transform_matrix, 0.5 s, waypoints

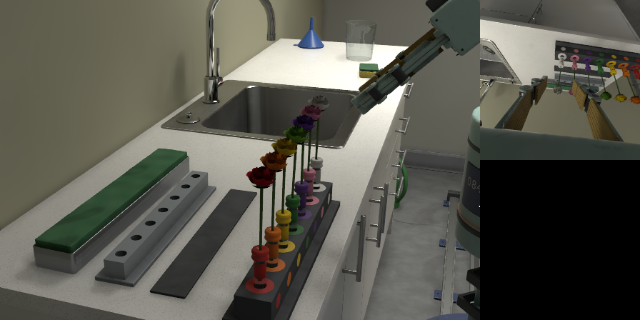R 573 144 252, 53 -46 -71, 66 76 0, 70. Base. Camera 1194 1057 562, -35 -86 -38, -93 37 0
matrix: -0.536 0.655 0.533 0.573 0.464 0.756 -0.463 0.144 -0.706 -0.001 -0.708 0.252; gripper: 0.070
base: 0.000 0.000 0.000

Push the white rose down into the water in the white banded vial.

matrix: -0.535 0.657 0.532 0.572 0.463 0.754 -0.466 0.145 -0.707 -0.003 -0.708 0.255
